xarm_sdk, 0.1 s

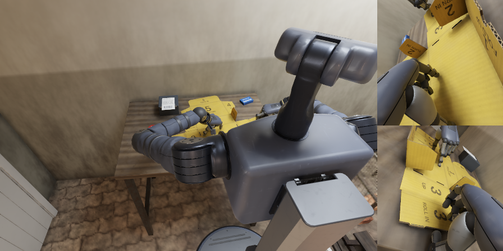R 552 -252 22, 5 23 -97, 21 95 24, 29, tips 16 16 107, 16 77 108, 6 43 74, -10 40 66, -22 39 59. L 549 40 15, 22 7 -97, -35 94 -2, 63, tips 12 7 122, 15 -98 126, 6 -44 74, -10 -40 66, -22 -39 60. Base. Camera -278 274 873, 72 -9 -69, -16 -99 -4
right.set_servo_cartesian([552.4, -252.2, 22.3, 166.2, -0.4, 167.4])
right.set_gripper_position(257)
right.move_thumb(15.8, 16.3, 106.8)
right.move_index(16.1, 77.1, 107.8)
right.move_middle(6.1, 43.4, 73.7)
right.move_ring(-9.7, 40.1, 65.9)
right.move_little(-21.7, 39.2, 59.1)
left.set_servo_cartesian([549.2, 39.8, 14.8, -179.1, 13.1, -159.1])
left.set_gripper_position(556)
left.move_thumb(11.7, 6.8, 122.5)
left.move_index(15.3, -98.5, 125.9)
left.move_middle(5.9, -43.5, 74.2)
left.move_ring(-9.7, -39.8, 66.2)
left.move_little(-21.6, -39.3, 59.8)
base.move(0.0, 0.0, 0.0)

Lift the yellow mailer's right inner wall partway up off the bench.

right.set_servo_cartesian([556.2, -251.6, 17.3, 166.6, -0.7, 167.6])
right.set_gripper_position(254)
right.move_thumb(16.4, 16.1, 106.8)
right.move_index(15.5, 77.3, 107.0)
right.move_middle(6.1, 43.5, 73.8)
right.move_ring(-9.8, 40.2, 66.0)
right.move_little(-21.5, 39.1, 59.1)
left.set_servo_cartesian([545.8, 47.0, -14.3, -180.3, 11.8, -159.7])
left.set_gripper_position(542)
left.move_thumb(18.4, 7.0, 123.4)
left.move_index(20.3, -95.3, 126.9)
left.move_middle(5.9, -43.7, 74.8)
left.move_ring(-9.8, -39.8, 66.7)
left.move_little(-21.4, -39.4, 59.8)
